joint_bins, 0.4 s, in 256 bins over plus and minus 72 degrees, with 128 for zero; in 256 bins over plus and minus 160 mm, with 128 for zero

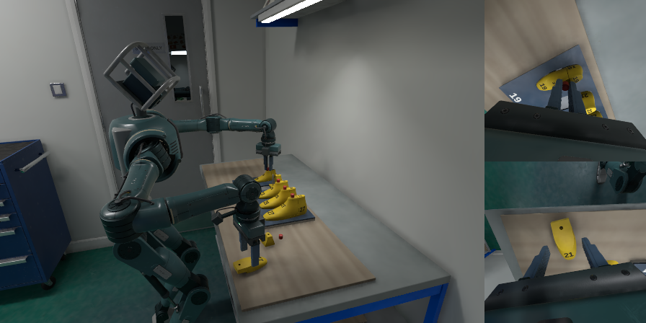R joints 113 110 -111 113 -97 94 -1, 273 -523 60, 0 -1 -100, -10 100 -1, 62. L joints 88 1 -84 52 -96 93 -85, 565 -6 88, 0 0 -100, 70 -71 0, 13. Torso joints 366. Base. Camera 69 -1115 579, 29 89 -35, 95 -32 -4

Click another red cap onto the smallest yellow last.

124 127 122 127 125 118 128 144 128 128 128 128 128 128 128 0 128 128 128 128
